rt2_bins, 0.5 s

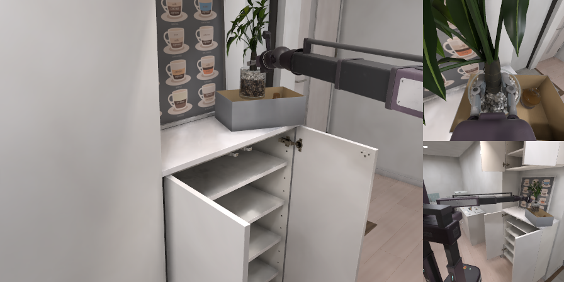R 473 -930 241, 38 -89 -24, -92 -39 0, 25. Camera 634 598 483, 0 -94 -34, -100 0 1

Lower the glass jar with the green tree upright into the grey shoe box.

0 127 129 89 127 127 128 255
